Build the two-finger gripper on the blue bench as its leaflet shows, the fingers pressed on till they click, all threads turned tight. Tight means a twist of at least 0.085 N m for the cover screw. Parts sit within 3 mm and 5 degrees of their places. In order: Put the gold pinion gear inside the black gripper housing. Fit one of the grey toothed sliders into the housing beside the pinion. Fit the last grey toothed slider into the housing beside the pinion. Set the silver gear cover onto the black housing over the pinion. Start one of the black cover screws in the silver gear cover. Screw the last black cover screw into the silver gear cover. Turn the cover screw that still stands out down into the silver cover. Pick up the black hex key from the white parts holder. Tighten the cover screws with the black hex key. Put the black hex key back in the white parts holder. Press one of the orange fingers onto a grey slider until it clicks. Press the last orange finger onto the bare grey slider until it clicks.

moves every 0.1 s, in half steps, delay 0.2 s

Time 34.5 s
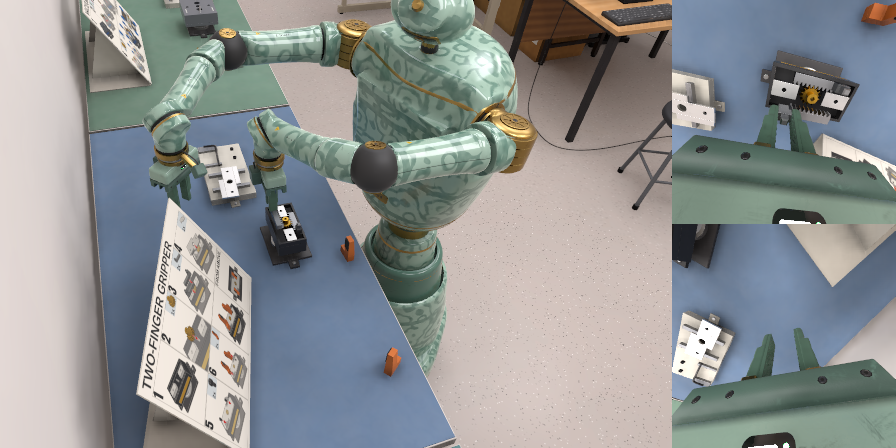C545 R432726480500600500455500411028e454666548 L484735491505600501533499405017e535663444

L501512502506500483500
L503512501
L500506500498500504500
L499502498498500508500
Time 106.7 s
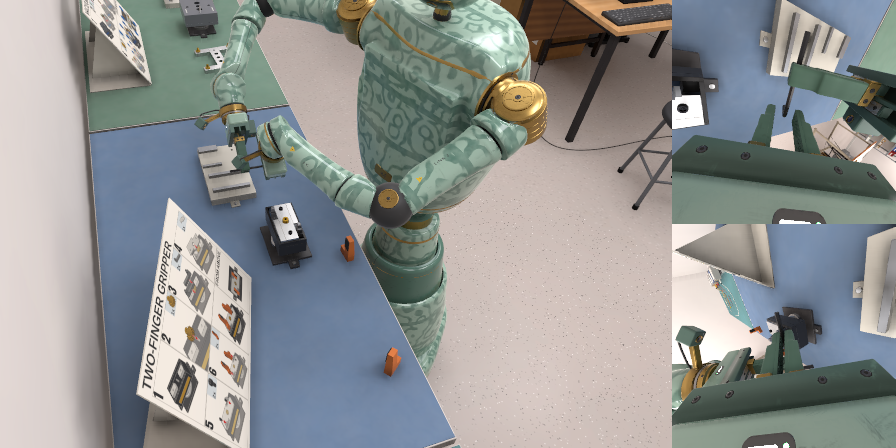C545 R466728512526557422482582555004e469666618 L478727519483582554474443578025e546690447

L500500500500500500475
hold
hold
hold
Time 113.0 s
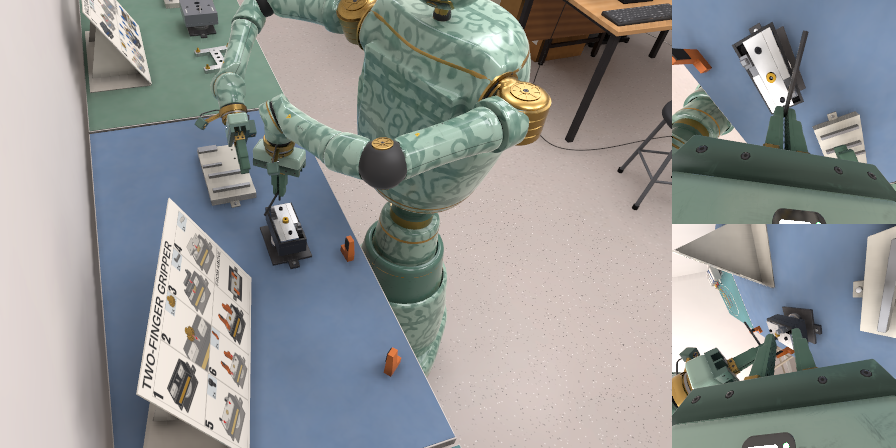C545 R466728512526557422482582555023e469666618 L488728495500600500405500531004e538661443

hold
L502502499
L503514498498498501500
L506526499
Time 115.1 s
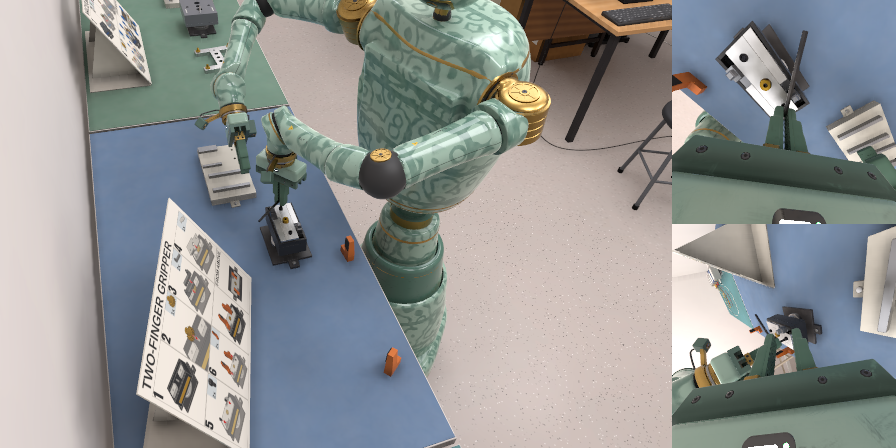C545 R466728512526557422482582555023e469666618 L489735495499600500415499552004e539667444

L501482502501502502500
L495466508505512509500
L489458513512526516500
L482468525524544528500
L480486536537558534500
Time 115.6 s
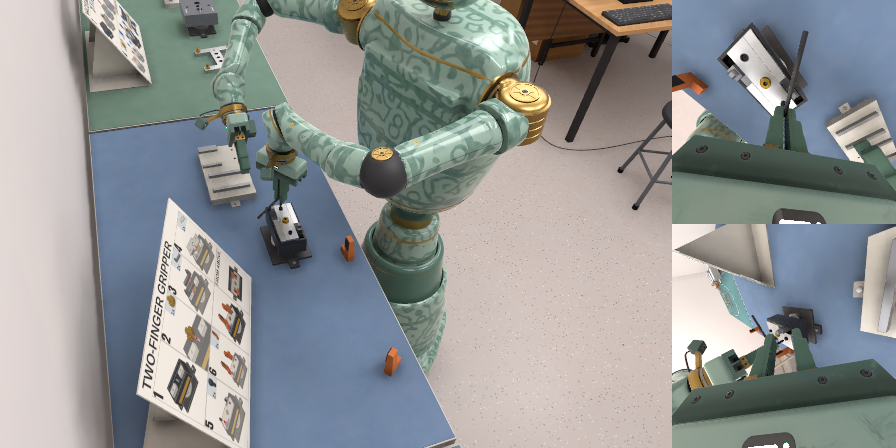C545 R466728512526557422482582555023e469666618 L489731495497600501416497555004e539665442

L478498544544564534500
L477504551546564530500
L476506564541554525500
L475504574533538515500
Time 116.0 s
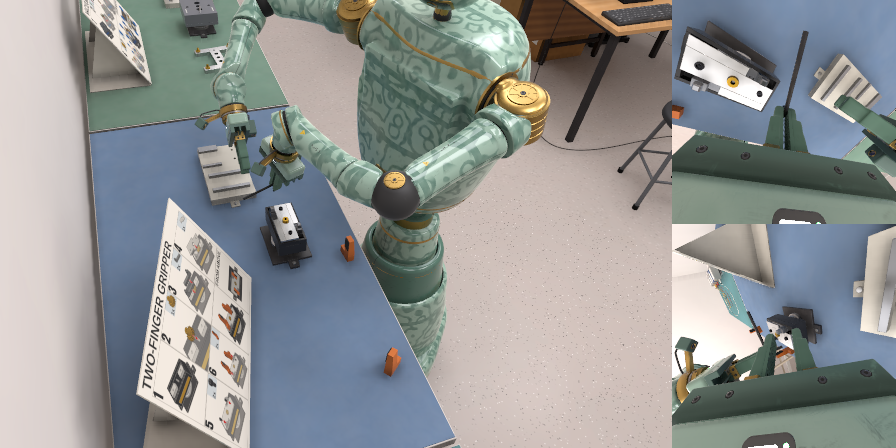C545 R466728512526557422482582555023e469666618 L484727502482594528445467577004e546675436

L479502569519520507500
L484500554507508503500
L493500530
hold
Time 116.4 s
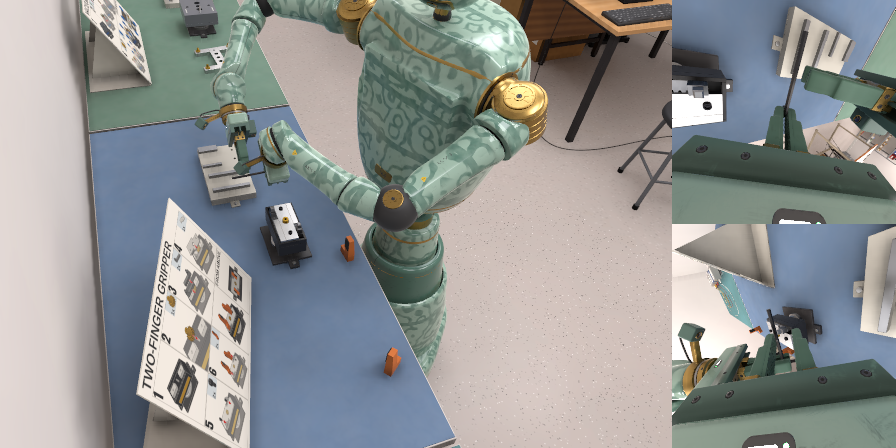C545 R466728512526557422482582555023e469666618 L479727516483583554474444578004e546686442

hold
hold
R500500500500500500476
hold
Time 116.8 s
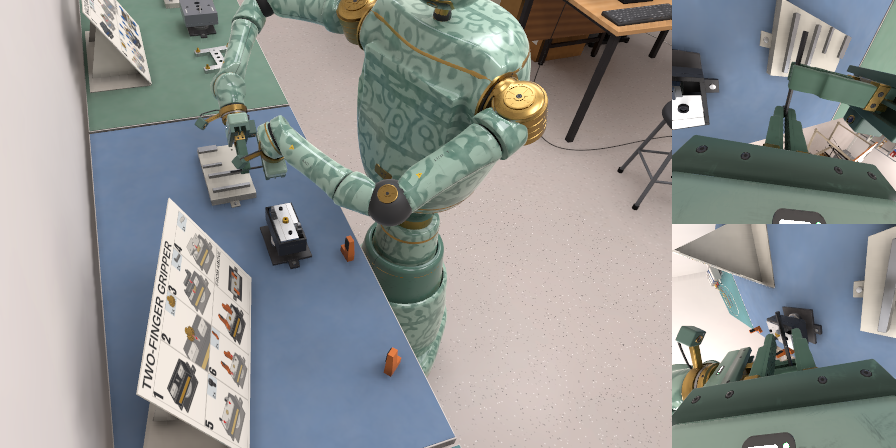C545 R466728512526557422482582555023e469666618 L478727519483582554475443578004e545686445

hold
hold
hold
hold
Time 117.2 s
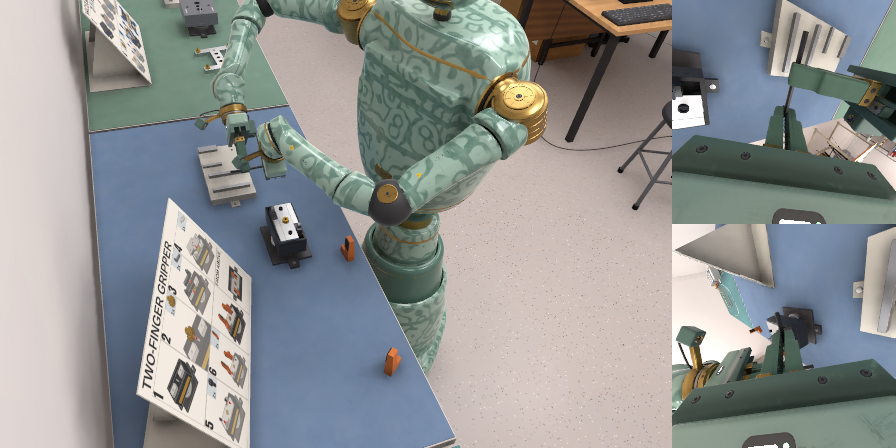C545 R466728512526557422482582555004e469666618 L478727519483582554475443578004e545686445

L500498500500500500520
hold
hold
L501500502
hold
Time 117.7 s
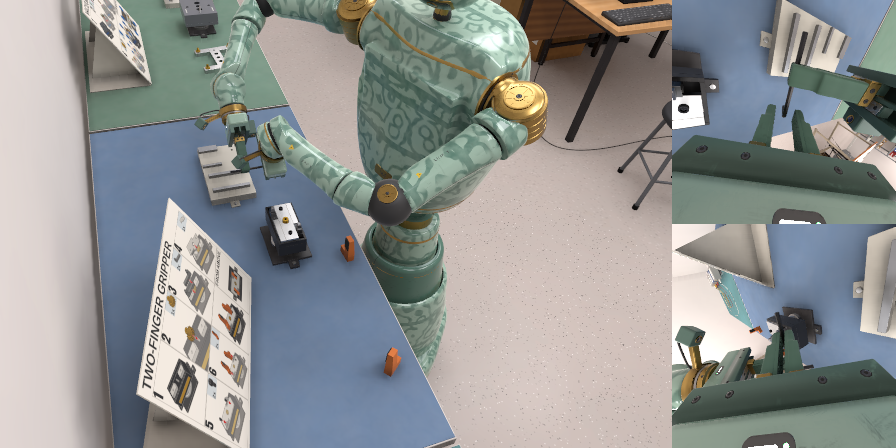C545 R466728512526557422482582555004e469666618 L478727519483582554475443578024e545686445

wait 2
L504484491
L508470479500498500500
R503498501 L516464457498490501500
R500500504503496501500 L526468440496482498500
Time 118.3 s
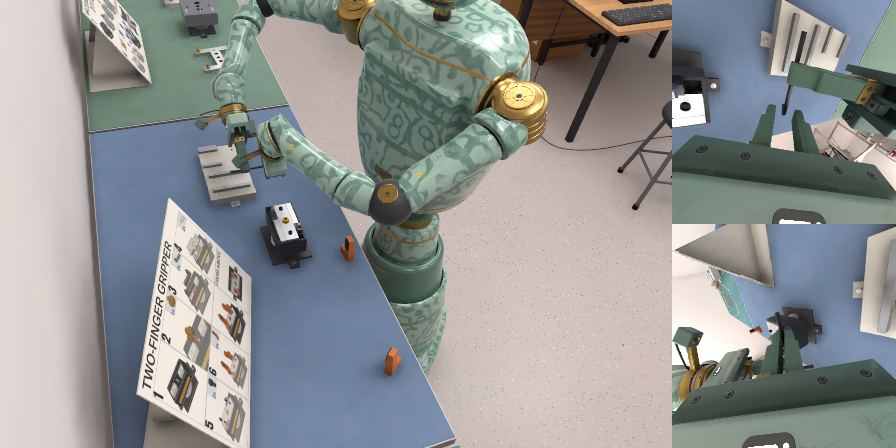C545 R466728512526557422482582555004e469666618 L479725518483582554474443578024e545686445

R493508523513478506500 L538476421492468495500
R484518543523458512500 L548488405490456495500
R476528561533442520500 L555498394489448493500
R469532573534432526500 L561506388488444491503
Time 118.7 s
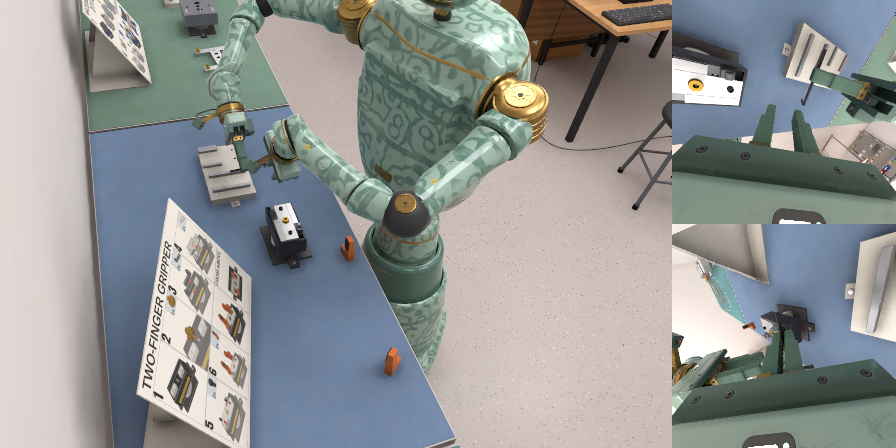C545 R465729515532563429474578557004e468665617 L485720504475585547460447575024e551681433

R464532580536428532500 L565510383487438487500
R460532580533426536500 L568512381489436486500
R456532578528426542500 L570512380491436485500
R453532577523426545500 L572514379492436484500
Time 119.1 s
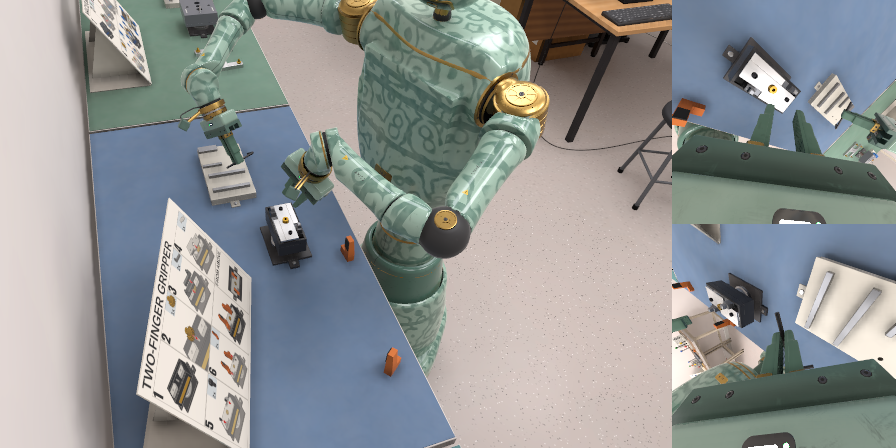C545 R458736530543583464435556551004e465664611 L497721481466590527429456556027e565676417

R452534576516428546500 L573514381493436481500
R450538572510428548500e505488511 L572512384496438481503
R451544570505430546500e512492523 L573512385496436481500
R455548560498436543500e517498532 L575512384498436480504
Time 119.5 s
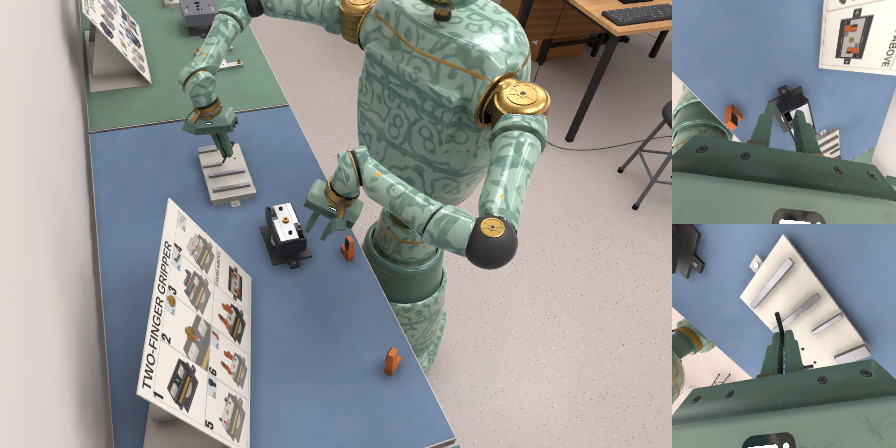C545 R449743546526597495405526514004e463662608 L511724457469595508407468519027e582670407

R470548539497456530500 L576514386500436481500
R485544521498474515500 L576514386503436482500
R495526508500490507500 L574512387506438482500
L575514389506436482500
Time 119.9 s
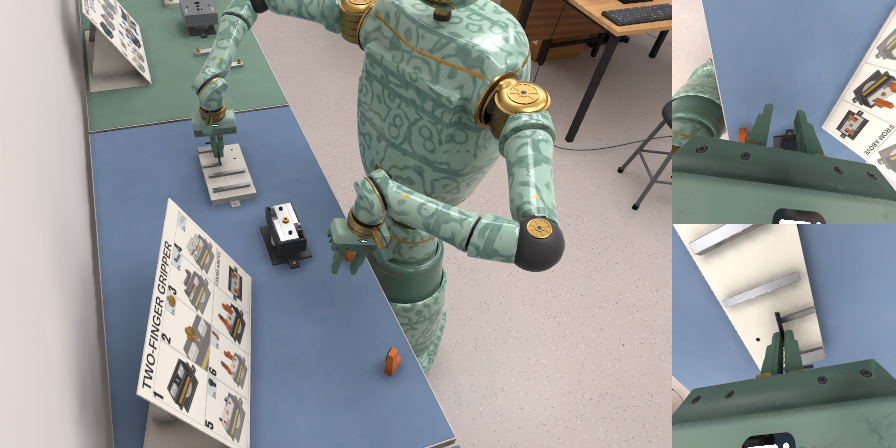C545 R441752556501600500403501476004e465661613 L527727433480598496405480476031e599666402

L572516398507440484500
L568520405508444486503
R500500500 L560526414510450489500
L551532427508456490500
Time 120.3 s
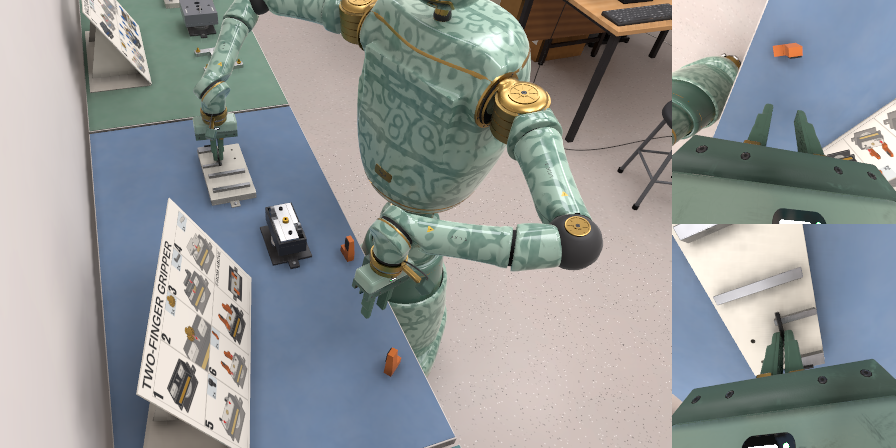C545 R441755557499600500403499474004e466662613 L541730411493600496423492437031e614663402

L534536449506470494500
L520538471502482496500
L510524489
L503508498
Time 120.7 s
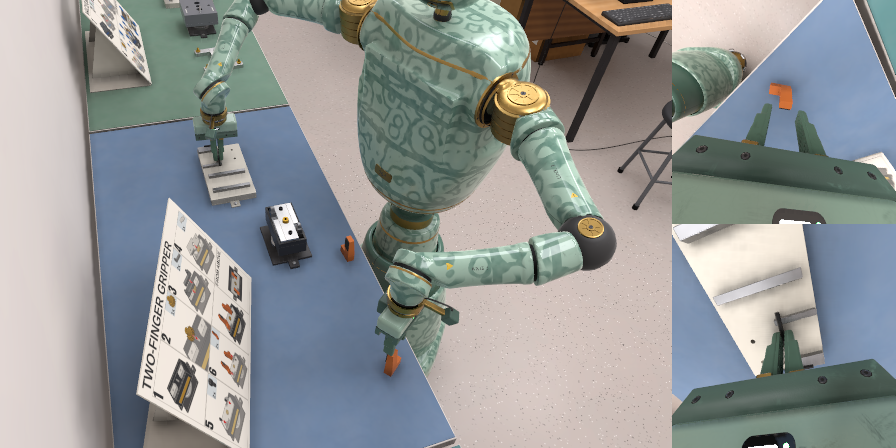C545 R441755557499600500403499474004e465662613 L550737397500600501443500418034e620664402

hold
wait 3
L498498501
hold
hold
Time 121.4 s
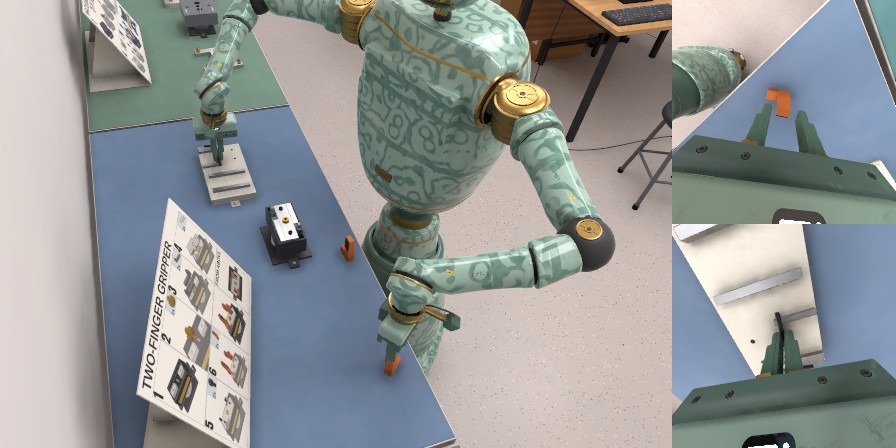C545 R440755557499600500403500474004e465662613 L550739397500600500444500417034e620665403

hold
R500500500500500500515
hold
hold
hold
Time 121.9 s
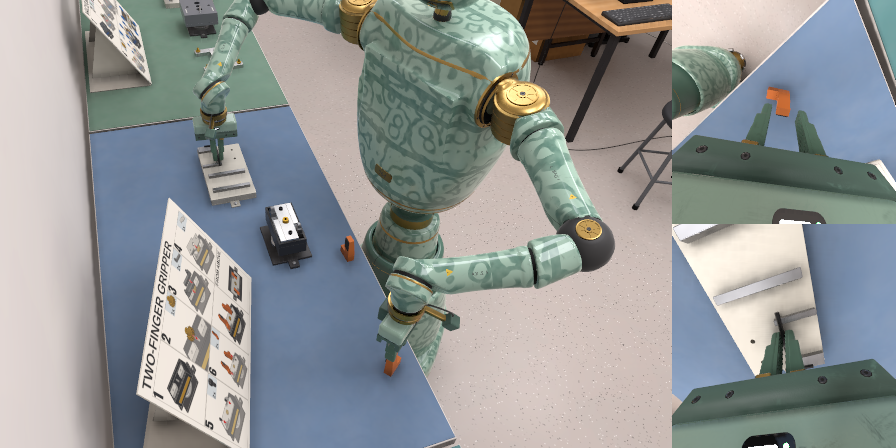C545 R440755557500600500403500474019e465662613 L550739397500600500444500417034e620665402

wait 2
R501488502 L499520503500498500500
R501476502 L497540507
R500464500 L498552504498498501500
R500454500 L501554502
